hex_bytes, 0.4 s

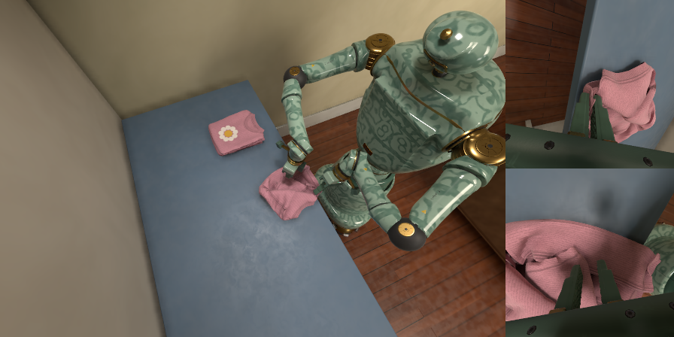R 142 926 454, -6 100 0, 53 3 85, 22. L 253 933 371, -51 83 -22, -76 -56 -32, 5. Base. Camera 971, -2 89 46, 100 2 0

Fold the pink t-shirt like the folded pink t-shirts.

7EF7C369F833824736AC7800800800800800800FFF800800800
